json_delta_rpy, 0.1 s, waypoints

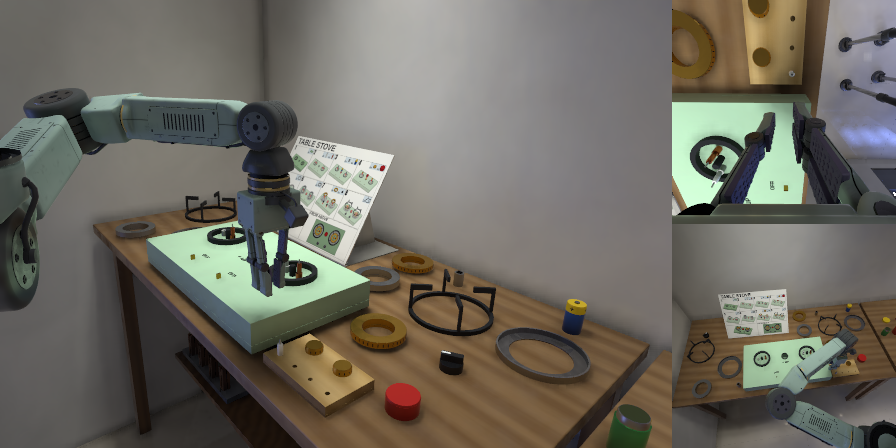R 588 -69 131, 0 1 -100, -98 21 0, 20. Base. Camera 121 -551 445, 76 57 -31, 61 -79 3

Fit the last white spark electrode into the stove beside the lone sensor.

{"arm": {"position": {"x": -19.6, "y": -32.5, "z": -26.8}, "rotation": {"roll": -0.7, "pitch": -0.1, "yaw": -0.3}}, "base": {"forward": 0.3, "left": -0.1, "turn_left": 0.0}}
